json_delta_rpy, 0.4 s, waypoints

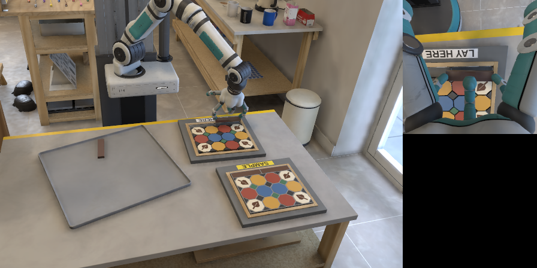R 397 379 72, -34 2 -94, 80 53 -28, 116, tips 0 -119 127, 111 -36 130, 35 48 147, 12 -17 93, -57 -19 147. Base. Camera 1738 -170 969, -78 25 -58, 27 96 6

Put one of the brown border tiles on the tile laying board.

{"arm": {"position": {"x": -2.9, "y": 7.4, "z": -6.1}, "rotation": {"roll": 0.2, "pitch": -0.3, "yaw": 1.4}, "grip": 0.64, "thumb": {"thumb_x": 0.0, "thumb_y": 0.3, "thumb_z": 0.2}, "index": {"index_x": 0.3, "index_y": -0.1, "index_z": -0.3}, "middle": {"middle_x": -13.1, "middle_y": -11.2, "middle_z": -2.2}, "ring": {"ring_x": -0.1, "ring_y": 0.1, "ring_z": 0.0}, "little": {"little_x": 14.5, "little_y": 9.1, "little_z": -2.1}}, "base": {"forward": 0.0, "left": 0.1, "turn_left": 0.0}}
